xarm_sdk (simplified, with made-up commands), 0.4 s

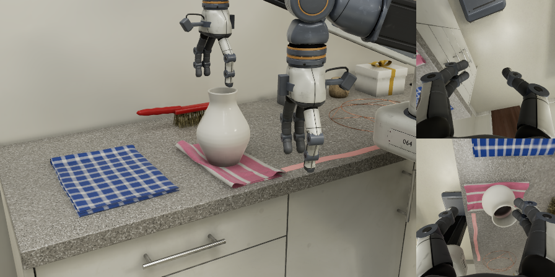R 473 -449 1157, 2 -1 -100, 3 -100 2, 99, tips 0 -59 146, 12 57 147, -12 58 147. L 514 -82 1099, 0 0 -100, 35 94 0, 60, tips 0 39 145, 12 -38 147, -12 -38 147. Camera 978 480 1390, -43 -83 -35, -88 47 -3
right.set_servo_cartesian([473.0, -448.7, 1157.1, 179.1, -1.2, 1.7])
right.set_gripper_position(670)
right.move_thumb(0.0, -59.0, 145.6)
right.move_index(11.5, 57.4, 146.7)
right.move_middle(-11.5, 57.7, 146.8)
left.set_servo_cartesian([513.6, -81.7, 1098.6, 179.9, -0.1, 159.7])
left.set_gripper_position(404)
left.move_thumb(0.0, 38.8, 145.4)
left.move_index(11.5, -38.2, 146.7)
left.move_middle(-11.5, -38.1, 146.8)

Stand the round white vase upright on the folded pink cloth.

right.set_servo_cartesian([483.8, -436.9, 1161.7, 179.4, -1.5, 1.6])
right.set_gripper_position(674)
right.move_thumb(0.0, -59.3, 145.5)
right.move_index(11.5, 57.6, 146.7)
right.move_middle(-11.5, 58.1, 146.7)
left.set_gripper_position(403)
left.move_thumb(0.0, 38.0, 145.9)
left.move_index(11.5, -38.3, 146.6)
left.move_middle(-11.5, -38.4, 146.7)
